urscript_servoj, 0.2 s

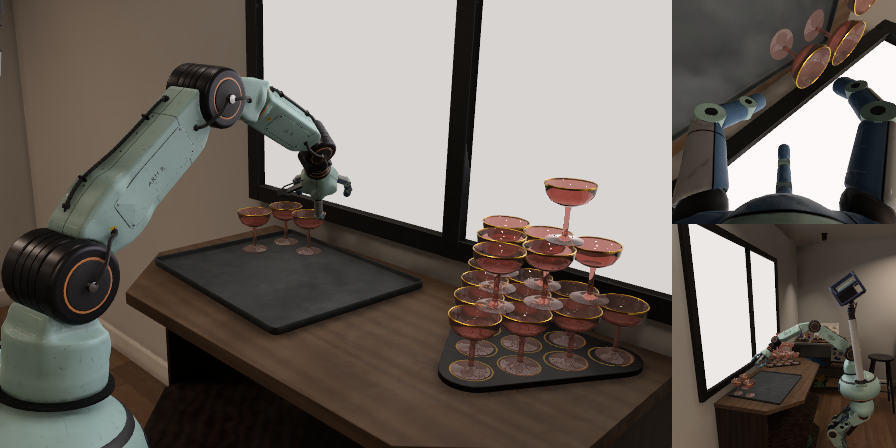R joints -13 37 71 41 28 -60, 710 253 171, 53 47 -70, 53 46 71, 95, tips 0 -32 147, 58 33 147, -58 33 147. Torso joints 254. Base. Camera -385 -913 581, 67 69 -28, 72 -70 2
servoj([-0.2275, 0.6536, 1.2327, 0.7184, 0.4942, -1.0388])
rq_move(85)
set_thumb([0.000, -0.032, 0.147])
set_index([0.058, 0.033, 0.147])
set_middle([-0.058, 0.033, 0.147])
set_torso([0.254])
set_base([0.000, 0.000, 0.0000])

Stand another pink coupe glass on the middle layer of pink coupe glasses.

servoj([-0.2261, 0.6533, 1.2330, 0.7208, 0.4951, -1.0414])
rq_move(84)
set_index([0.059, 0.034, 0.147])
set_middle([-0.058, 0.034, 0.147])
set_base([0.000, 0.028, 0.0016])
